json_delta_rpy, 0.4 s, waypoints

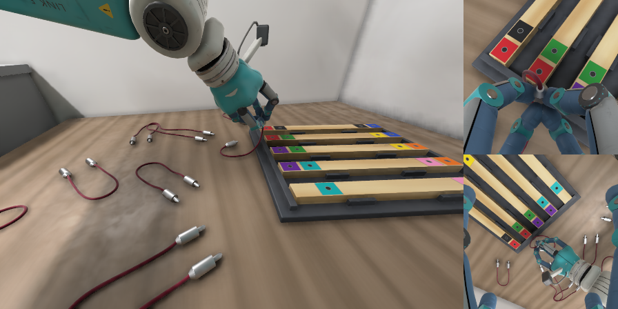R 372 -193 367, 0 0 -100, 0 100 0, 126, tips 0 -73 123, 72 0 123, 0 72 123, -72 0 123. L 485 -78 85, 40 -58 -71, -30 -82 49, 1, tips 0 11 120, 14 0 122, 0 -4 116, -5 0 117. Base. Head -3 32. Camera 168 -5 199, 85 -4 -52, -5 -100 0

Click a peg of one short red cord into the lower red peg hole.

{"right": {"position": {"x": -0.1, "y": 0.1, "z": 0.0}}, "left": {"position": {"x": 10.7, "y": -13.0, "z": -6.3}, "rotation": {"roll": -2.3, "pitch": 0.2, "yaw": 0.0}, "grip": 0.00, "thumb": {"thumb_x": 0.0, "thumb_y": -12.6, "thumb_z": -7.6}, "index": {"index_x": -24.6, "index_y": 0.0, "index_z": -16.1}, "middle": {"middle_x": 0.0, "middle_y": 11.6, "middle_z": -7.6}, "ring": {"ring_x": 12.0, "ring_y": 0.0, "ring_z": -8.1}}}
